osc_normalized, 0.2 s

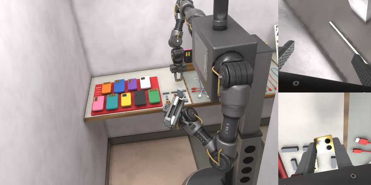R 153 -516 924, 1 1 -100, -99 -13 -1, 32. L 319 329 1370, 6 55 83, -52 -69 50, 110. Base. Camera 425 1081 1972, 1 -82 -57, -99 7 -13

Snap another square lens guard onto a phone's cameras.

[0.281, -0.174, 0.000, -0.011, 0.000, -0.045, 1.00, 0.000, 0.000, 0.000, 0.000, 0.000, 0.000, -1.00, 0.000, 0.000, 0.000]
